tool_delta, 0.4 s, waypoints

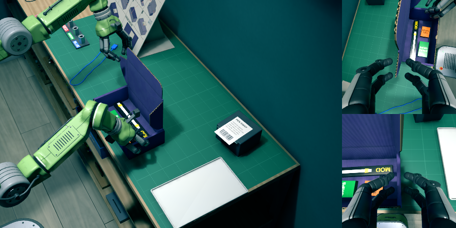R -106 1161 945, 46 84 29, 53 0 -85, 20, tips 19 -17 147, 18 19 146, -18 18 147, -18 -18 146. L -182 1030 1246, 33 90 -28, -76 8 -65, 28, tips 19 22 146, 18 -22 146, -18 -22 147, -18 22 147. Base. Camera 2033, 0 73 68, 100 0 0

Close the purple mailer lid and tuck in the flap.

R498501507500500500486t500508500i500494500m500492500r500508500 L504505535515497459500t500501501i500500501m500500500r500500500 B500500500
